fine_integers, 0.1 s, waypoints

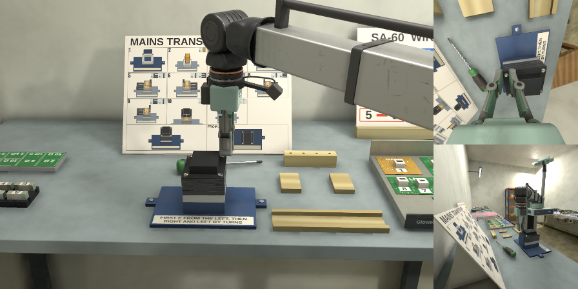R 601 -572 114, 0 0 -100, 11 99 0, 13. Base. Camera 566 285 505, 6 -91 -41, -100 -6 -2
60138,-57150,11360,1696,31338,-29,1260,0,0,0

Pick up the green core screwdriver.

60150,-57350,12560,1149,31362,-28,1263,42,-1,1
